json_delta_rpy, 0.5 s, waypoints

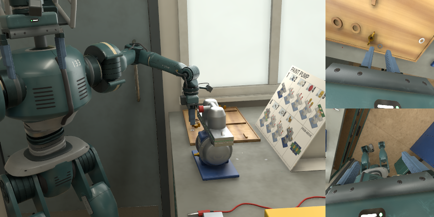R 319 -148 425, 0 0 -100, 0 -100 0, 110. L 168 550 54, 0 0 -100, 76 -65 0, 31. Base. Camera 1057 -465 558, -69 65 -31, 70 71 -6

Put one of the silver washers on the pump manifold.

{"right": {"position": {"x": 0.1, "y": 0.1, "z": 0.2}}, "left": {"position": {"x": 0.9, "y": -1.1, "z": -37.1}, "grip": 0.22}}
